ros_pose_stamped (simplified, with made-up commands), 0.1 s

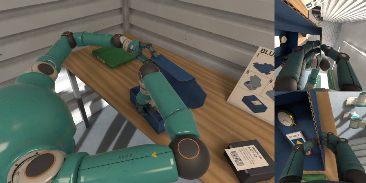R 474 -20 859, 7 15 -99, -100 0 -7, 0, tips 0 -7 145, 12 7 146, -12 8 147. L 578 111 1038, 40 -91 -4, 10 0 100, 0, tips 0 9 145, 12 -7 146, -12 -6 147. Base. Camera 215 -473 1424, 32 68 -65, 90 -43 0
right_pose: {position: {x: 0.4740, y: -0.0198, z: 0.8591}, orientation: {x: -0.706, y: 0.703, z: 0.028, w: 0.076}}
right_gripper: {position: 0.0000}
right_thumb: {thumb_x: 0.0000, thumb_y: -0.0070, thumb_z: 0.1449}
right_index: {index_x: 0.0115, index_y: 0.0065, index_z: 0.1460}
right_middle: {middle_x: -0.0115, middle_y: 0.0083, middle_z: 0.1467}
left_pose: {position: {x: 0.5784, y: 0.1107, z: 1.0382}, orientation: {x: 0.697, y: 0.179, z: 0.112, w: 0.685}}
left_gripper: {position: 0.0000}
left_thumb: {thumb_x: 0.0000, thumb_y: 0.0091, thumb_z: 0.1450}
left_index: {index_x: 0.0115, index_y: -0.0070, index_z: 0.1462}
left_middle: {middle_x: -0.0115, middle_y: -0.0065, middle_z: 0.1465}
base: {forward: 0.0000, left: 0.0000, turn_left: 0.000}

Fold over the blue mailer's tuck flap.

right_pose: {position: {x: 0.4742, y: -0.0199, z: 0.8593}, orientation: {x: -0.706, y: 0.704, z: 0.027, w: 0.076}}
right_thumb: {thumb_x: 0.0000, thumb_y: 0.0124, thumb_z: 0.1335}
right_index: {index_x: 0.0115, index_y: -0.0066, index_z: 0.1399}
right_middle: {middle_x: -0.0115, middle_y: -0.0108, middle_z: 0.1373}
left_pose: {position: {x: 0.5779, y: 0.1110, z: 1.0419}, orientation: {x: 0.699, y: 0.208, z: 0.083, w: 0.679}}
left_gripper: {position: 0.0023}
left_thumb: {thumb_x: 0.0000, thumb_y: 0.0116, thumb_z: 0.1444}
left_index: {index_x: 0.0115, index_y: -0.0095, index_z: 0.1457}
left_middle: {middle_x: -0.0115, middle_y: -0.0090, middle_z: 0.1460}
base: {forward: 0.0002, left: 0.0002, turn_left: 0.000}
